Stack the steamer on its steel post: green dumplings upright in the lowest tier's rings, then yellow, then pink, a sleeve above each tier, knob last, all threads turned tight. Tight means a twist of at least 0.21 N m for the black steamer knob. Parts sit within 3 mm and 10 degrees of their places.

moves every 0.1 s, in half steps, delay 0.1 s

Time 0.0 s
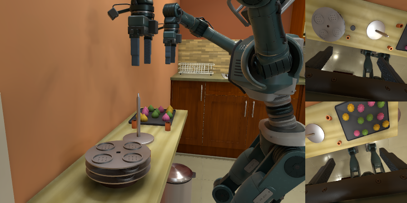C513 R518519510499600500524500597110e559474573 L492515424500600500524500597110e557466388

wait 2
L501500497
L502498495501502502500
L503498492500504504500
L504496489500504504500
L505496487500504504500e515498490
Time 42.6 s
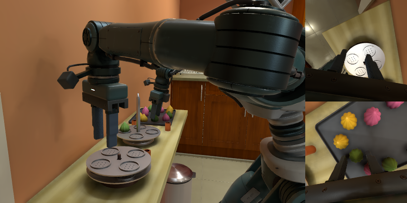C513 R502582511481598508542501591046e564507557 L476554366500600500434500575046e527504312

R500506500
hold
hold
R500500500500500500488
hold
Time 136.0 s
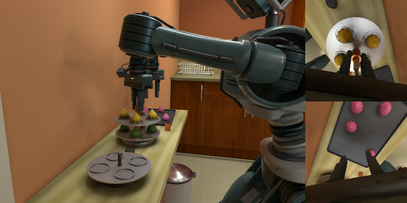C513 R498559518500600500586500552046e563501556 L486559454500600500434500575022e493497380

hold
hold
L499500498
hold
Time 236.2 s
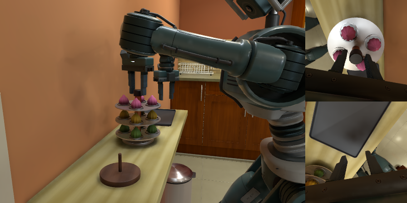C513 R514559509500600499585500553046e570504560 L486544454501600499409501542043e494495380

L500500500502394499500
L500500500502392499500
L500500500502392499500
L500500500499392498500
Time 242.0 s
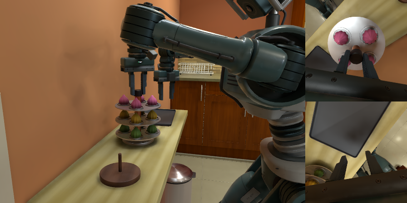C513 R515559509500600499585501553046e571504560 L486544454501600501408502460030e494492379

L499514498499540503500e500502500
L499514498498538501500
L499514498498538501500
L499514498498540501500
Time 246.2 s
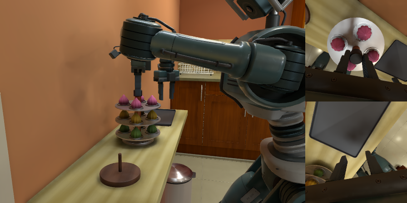C513 R515559509500600499585501553046e570504560 L486544454500600500492500600030e493498381

hold
L500520500500510500500
L500522500500518500500
hold
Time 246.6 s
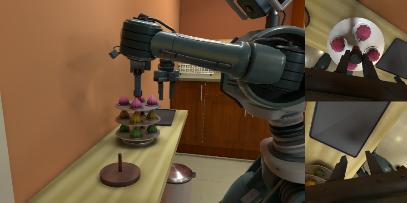C513 R515559509500600499585501553046e570504560 L486544454500600500496500600030e493498381

L500522500500506500500
hold
hold
L500512500
L500504500500502500517
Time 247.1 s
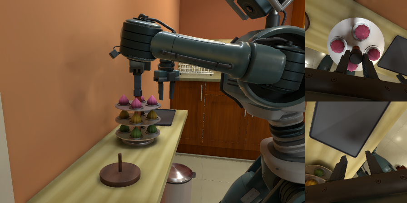C513 R515559509500600499585501553046e571504560 L486544454500600500501500600030e493499381

L500502500
L500500500
hold
hold
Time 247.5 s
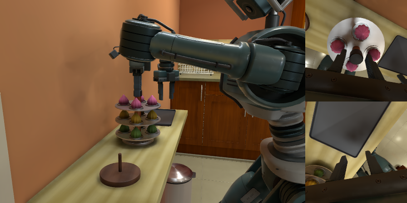C513 R514559509500600499585500553046e571504560 L486544454500600500502500600047e493499381

hold
L500488500
L501472497500500500513
L503454483
L505446464
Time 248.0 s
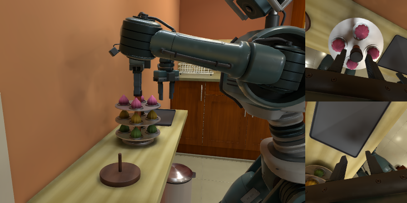C513 R514559509500600499585500553046e571504560 L486540453500600500502500600051e494496379

L510458435
L513478409
L514492397
L516498396
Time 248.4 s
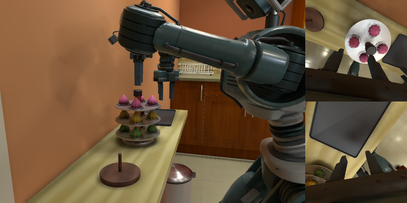C513 R514559509500600499585501553046e571504560 L488532440500600500502500600060e495494368

L517502398e526508403
L516502396e534508401
L513504404e536514413
L512504416e537512426
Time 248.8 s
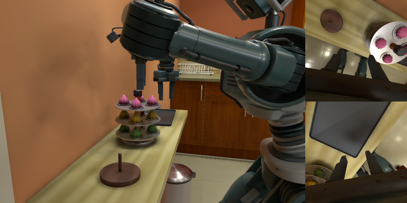C513 R514559509500600499585501553046e571504560 L492532417500600500502500600060e500496346

L509504442e528512448
L505504464e517508472
L501504484
hold
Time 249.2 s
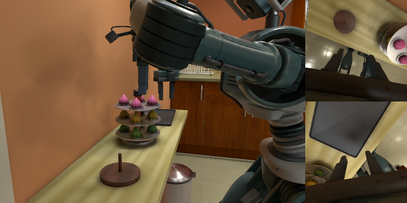C513 R514559509500600499585500553046e571504560 L494533404500600500502500600060e507499333

hold
hold
L500500500
hold
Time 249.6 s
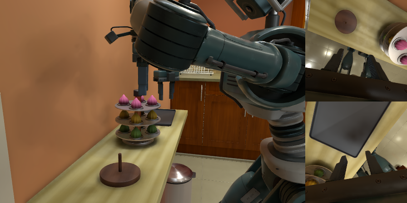C513 R514559509500600499585500553046e571504560 L494533403500600500502500600060e507499333

hold
hold
hold
hold
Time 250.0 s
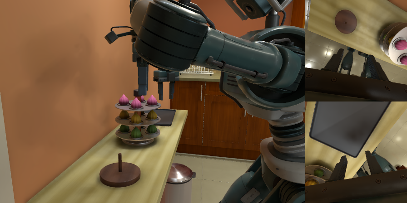C513 R514559509500600499585500553046e570504560 L494533403500600500502500600060e507499333

done
